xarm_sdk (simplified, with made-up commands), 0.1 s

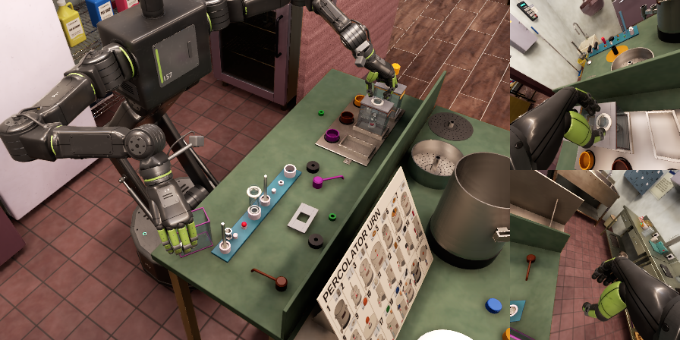R 541 -396 265, 1 0 -100, 93 -37 1, 50, tips 15 14 124, 21 79 125, 4 80 125, -12 80 122, -27 82 109. L 559 451 164, 5 -1 -100, -82 -56 -3, 33, tips 15 -23 124, 24 -71 126, 6 -71 125, -10 -41 62, -22 -40 55. Base. Camera 1033 -721 1066, -45 52 -73, 76 65 -1
right.set_servo_cartesian([540.8, -396.4, 264.5, 179.6, 0.0, 68.5])
right.set_gripper_position(446)
right.move_thumb(15.0, 14.2, 124.1)
right.move_index(21.0, 79.4, 125.2)
right.move_middle(4.1, 79.7, 125.4)
right.move_ring(-12.4, 79.9, 121.8)
right.move_little(-27.2, 81.7, 109.1)
left.set_servo_cartesian([558.8, 450.7, 164.3, -178.1, -2.1, -55.7])
left.set_gripper_position(290)
left.move_thumb(14.9, -23.2, 124.2)
left.move_index(23.9, -71.1, 125.6)
left.move_middle(5.9, -70.7, 124.9)
left.move_ring(-9.8, -40.6, 62.4)
left.move_little(-22.0, -39.9, 55.2)
base.move(0.0, 0.0, 0.0)

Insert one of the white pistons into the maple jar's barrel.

right.set_servo_cartesian([540.7, -396.4, 264.6, 179.7, -0.1, 68.5])
right.set_gripper_position(448)
right.move_thumb(15.1, 14.8, 124.5)
right.move_index(20.9, 79.7, 125.2)
right.move_middle(4.0, 79.5, 125.4)
right.move_ring(-12.5, 80.6, 121.7)
right.move_little(-27.1, 81.8, 109.1)
left.set_gripper_position(295)
left.move_thumb(15.0, -22.8, 124.2)
left.move_index(23.9, -70.1, 125.6)
left.move_middle(5.9, -71.3, 125.1)
left.move_ring(-9.8, -40.5, 65.3)
left.move_little(-21.0, -38.9, 59.2)
base.move(0.0, -0.2, 0.0)
